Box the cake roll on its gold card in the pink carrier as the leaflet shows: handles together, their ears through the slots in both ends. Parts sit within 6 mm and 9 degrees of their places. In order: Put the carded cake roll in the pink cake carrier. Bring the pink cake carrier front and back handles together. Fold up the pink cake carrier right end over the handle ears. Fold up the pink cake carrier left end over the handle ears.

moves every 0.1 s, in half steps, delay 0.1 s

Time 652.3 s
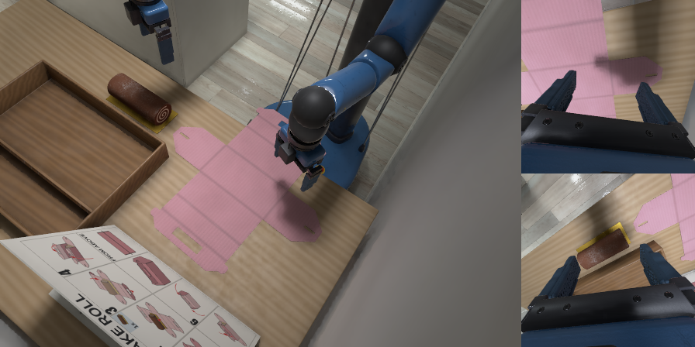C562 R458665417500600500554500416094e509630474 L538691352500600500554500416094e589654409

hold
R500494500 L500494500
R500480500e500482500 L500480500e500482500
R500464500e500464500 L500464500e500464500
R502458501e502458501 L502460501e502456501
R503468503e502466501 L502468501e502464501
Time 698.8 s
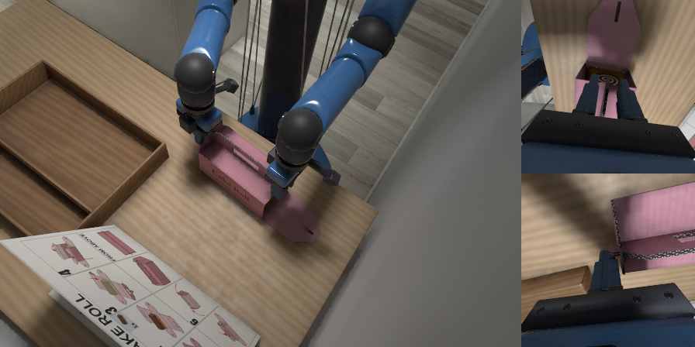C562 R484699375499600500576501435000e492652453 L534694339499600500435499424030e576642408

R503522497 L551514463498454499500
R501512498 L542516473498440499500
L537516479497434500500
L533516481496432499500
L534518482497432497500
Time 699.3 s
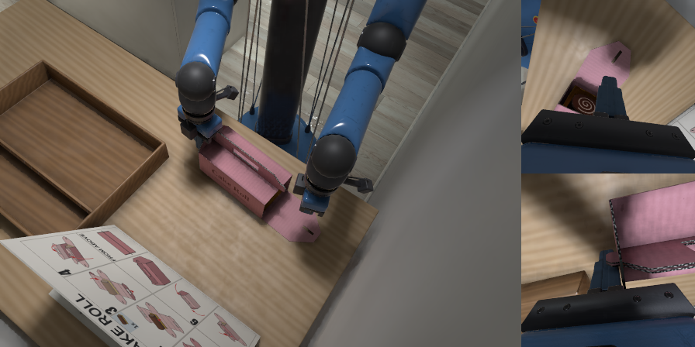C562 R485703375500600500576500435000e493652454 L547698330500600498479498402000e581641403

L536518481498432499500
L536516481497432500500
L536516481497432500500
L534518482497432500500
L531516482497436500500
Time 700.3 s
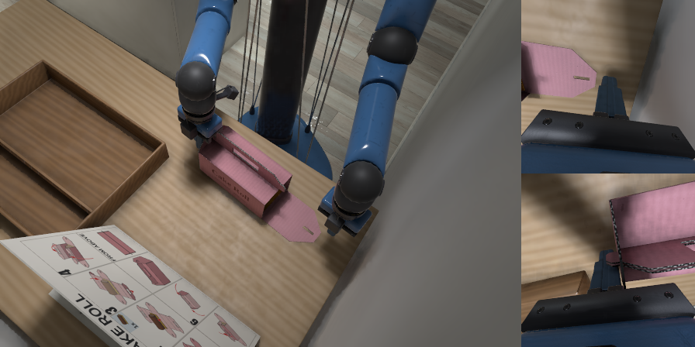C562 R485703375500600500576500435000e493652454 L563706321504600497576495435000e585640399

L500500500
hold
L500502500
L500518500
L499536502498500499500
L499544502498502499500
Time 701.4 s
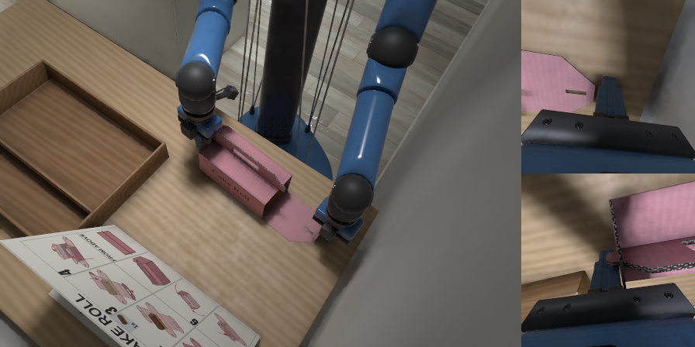C562 R485703375500600500576500435000e493652454 L563718321504600497575495434000e584638396

L489506509
L485506514
L484506515
R499500502 L484504515
L488502514
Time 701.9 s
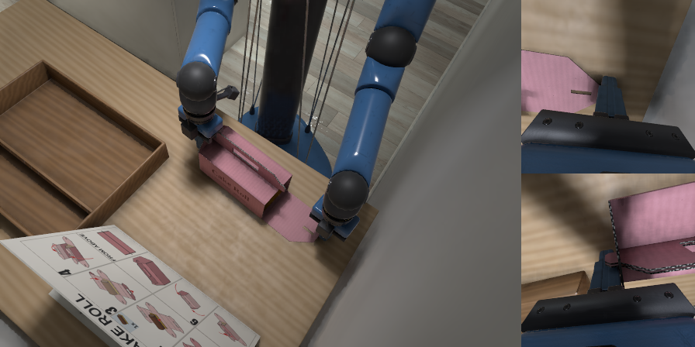C562 R485703375500600500576500435000e493652454 L561718323505600496575494434000e584639398

L493496508
L495488506
L495482506500500503500
L493472508
L492462509
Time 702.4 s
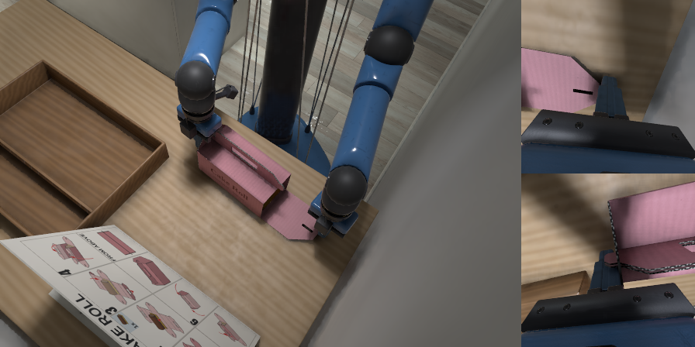C562 R484703375500600500576500435000e492652454 L560714324505600495576493435000e584640400

L487452512
L481444518
L473440524
L466442529
L463450534
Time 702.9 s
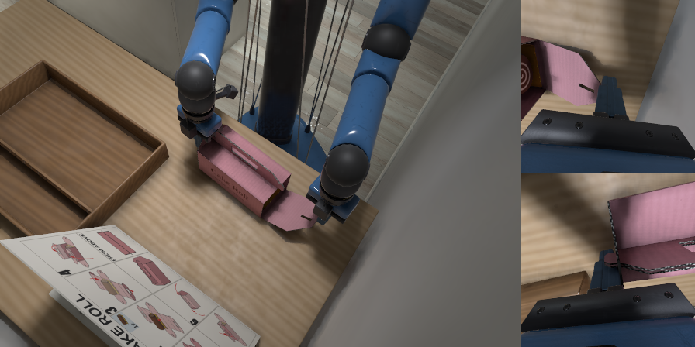C562 R484703375500600500576500435000e493652454 L556700327504600495576493435000e584642404

L459460538
L452470543
L449482546
L457488540
L468492530
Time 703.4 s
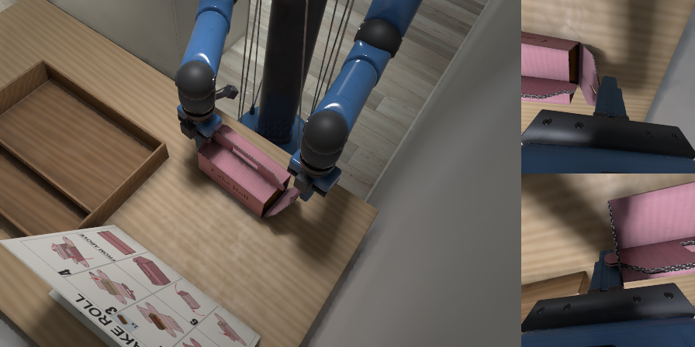C562 R485703375500600500576500435000e493652454 L544691338504600495575494435000e581643409

L476498521
L481502515
L484502515
L487500512
L488498511
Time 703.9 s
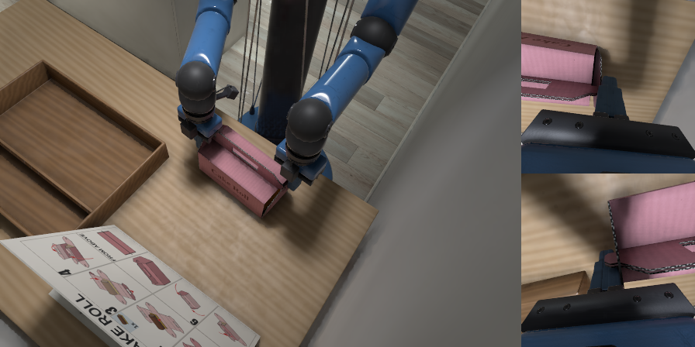C562 R485703375500600500576500435000e493652454 L538691343504600496576494435000e579644411

L489498509
L491500508
L492500506
L496500505
hold
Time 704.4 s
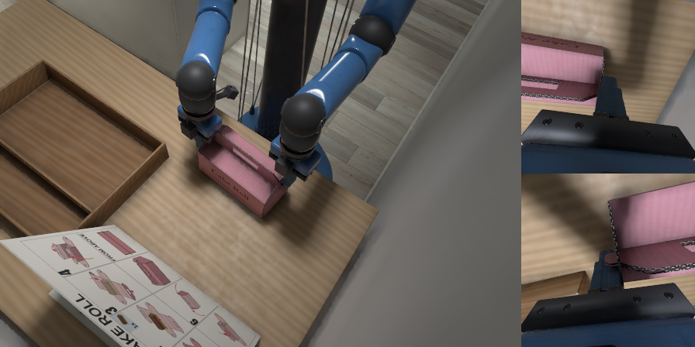C562 R485703375500600500576500435000e493652454 L536691345504600496576494435000e578644412

hold
R485494514502500501500 L519496485502500501500
R468486528505500504540 L542492465503500503540
R458474535503500505540 L558490449502500501540
R456464538502500504540 L564492445500500500540
R457454540502500501540 L559494451500500500540
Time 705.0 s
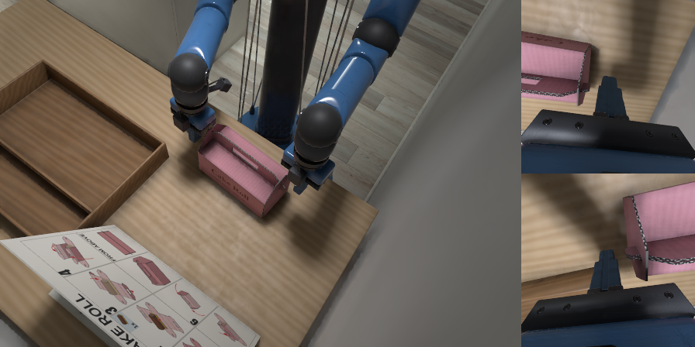C562 R479700380497600502576503435000e493652457 L543689338503600497576496435000e580643409

R461452535500500500540 L546496463500500500540
R468460528500500500538 L523496480500500500540
R476472521 L507498495500500500526
R487484512
hold
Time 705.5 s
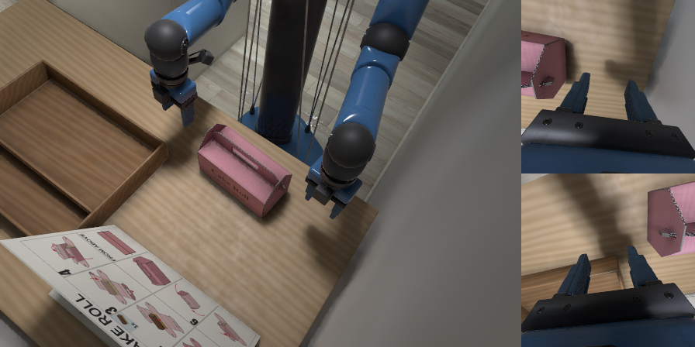C562 R469689388497600502576503435060e495652460 L553688330502600498576497435060e583642404

L500500500
hold
hold
hold
hold
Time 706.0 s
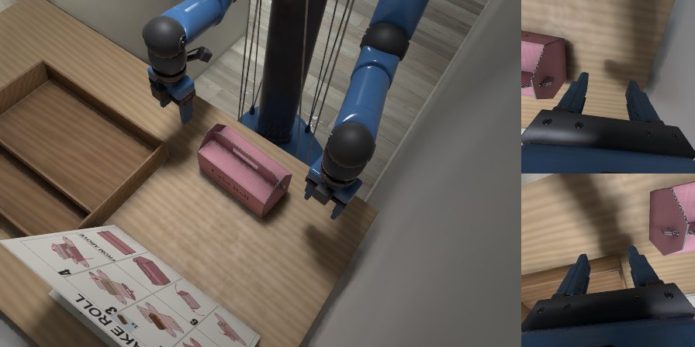C562 R469688389497600502576503435060e495652460 L553689330502600497576497435059e583642404

hold
hold
hold
hold
hold
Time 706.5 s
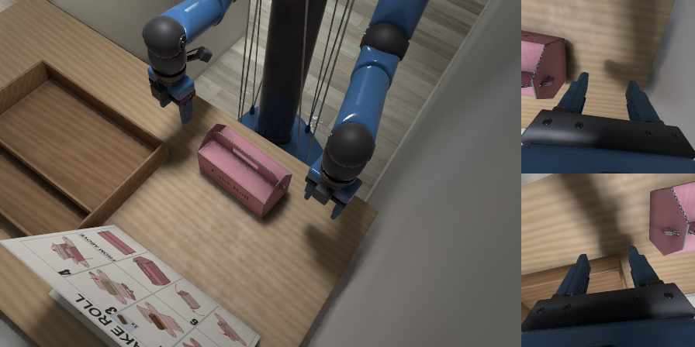C562 R469688389497600502576504435060e495652460 L553688330502600497576496435059e583642404

hold
hold
hold
hold
hold
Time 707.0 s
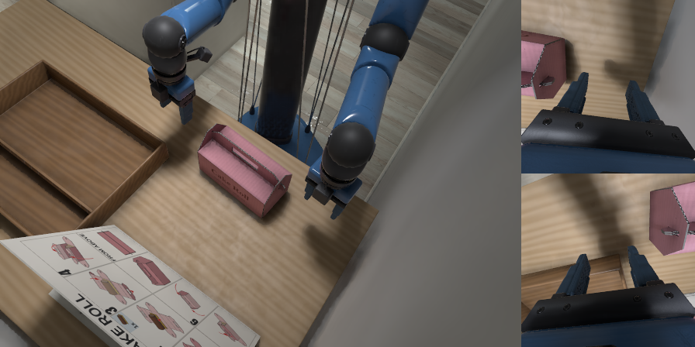C562 R469688389497600502576504435060e495652460 L553688330502600497576496435059e583642404

done
